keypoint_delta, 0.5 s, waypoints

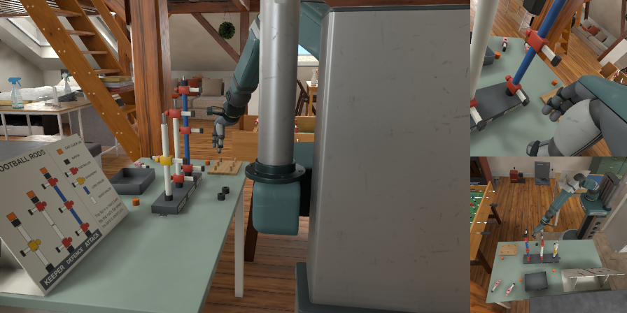R -63 322 1214, -16 99 1, -23 -5 97, 44, tips 15 18 124, 22 76 125, 4 77 126. Base. Camera 504, 0 28 96, 100 0 0

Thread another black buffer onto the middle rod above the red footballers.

R506624509548501507531506492t500500500i500500500m500500500 B500500500
